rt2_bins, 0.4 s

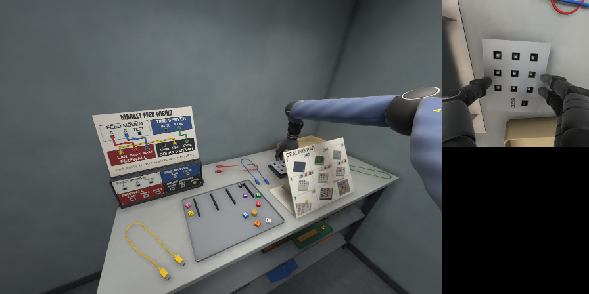R 987 -312 60, 1 1 -100, 91 41 1, 96, tips 0 -59 177, 15 59 178, -15 59 179. Base. Camera 149 6 594, 88 11 -46, 12 -99 0

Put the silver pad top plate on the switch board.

0 127 128 126 128 126 128 119 128 128 128 128 128 128 128 128 128 128 128 128
